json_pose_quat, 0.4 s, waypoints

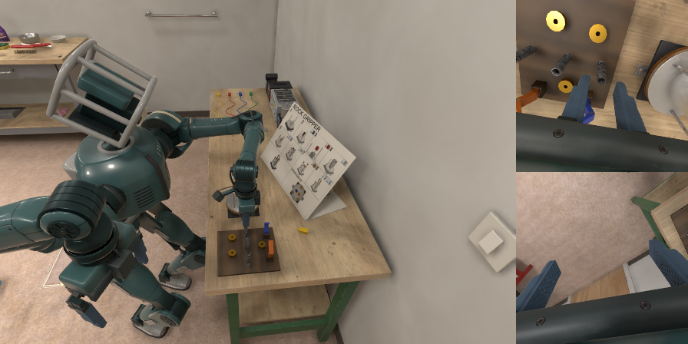R 317 -361 333, 0 0 -100, 0 100 0, 110. L 417 34 101, 0 0 -100, -39 92 0, 30. Base. Camera 606 -522 820, -20 73 -66, 96 29 3
{"right": {"position": [0.317, -0.361, 0.333], "rotation": [0.000, 0.000, -1.000, 0.000], "gripper": 0.110}, "left": {"position": [0.417, 0.034, 0.101], "rotation": [0.001, 0.200, -0.980, -0.001], "gripper": 0.030}, "base": [0.000, 0.000, 0.000]}

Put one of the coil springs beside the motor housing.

{"left": {"position": [0.420, 0.035, 0.067], "rotation": [0.001, 0.200, -0.980, 0.000]}}
